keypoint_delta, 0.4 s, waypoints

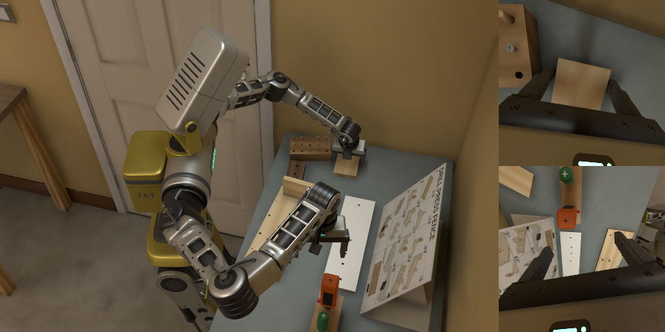R 115 1129 765, 0 100 0, -100 0 4, 104. L 288 1426 1376, 10 94 33, 96 0 -27, 92. Base. Camera 1445, -4 73 69, 100 5 0

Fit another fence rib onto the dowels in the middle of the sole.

R501499500498501501498500501 L499500500481500506520500495 B500500500
